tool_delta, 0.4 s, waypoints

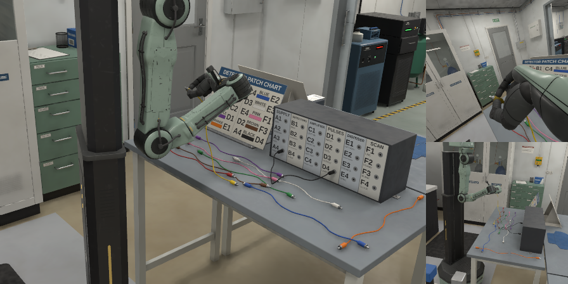R -70 512 1764, -81 53 27, 17 -23 96, 0, tips 22 43 129, 25 68 131, 8 54 76, -13 52 67. Base. Camera 831, 2 37 93, 100 -4 0

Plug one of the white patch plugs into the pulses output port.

R464558629512470520501t501508496i502491495m500500500r500500500 B500500500
